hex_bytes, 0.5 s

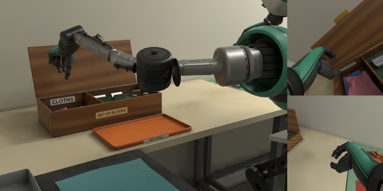R 457 192 1465, -43 86 -27, -53 0 85, 18, tips 15 31 124, 24 63 125, 6 63 125, -10 41 66, -21 39 60. L -301 240 1185, -18 94 28, 50 33 -80, 36, tips 15 -22 124, 24 -72 125, 6 -72 125, -10 -40 66, -22 -39 60. Base. Camera 434, 0 27 96, 100 1 0

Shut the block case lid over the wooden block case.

800800800800800800CFA800800800800800800800800800800800800800800800A146905578B480D805A0F800800800800800800800800800800800800800800800800800800
